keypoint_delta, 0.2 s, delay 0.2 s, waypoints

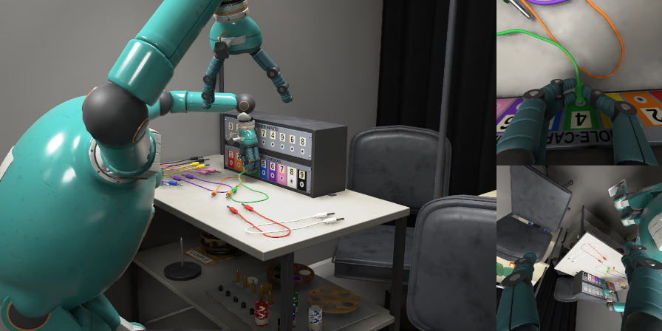R -4 98 958, 16 94 31, -96 7 27, 126, tips 0 -75 146, 12 74 147, -12 74 147. L 2 444 1832, 6 100 5, -51 -1 86, 6, tips 0 12 144, 12 -12 146, -12 -10 146. Base. Camera 490, 0 23 97, 100 0 0

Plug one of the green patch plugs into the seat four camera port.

R501500502500500498501501500 L510501509506500496500500506t500472484i500524488m500524488 B500500500
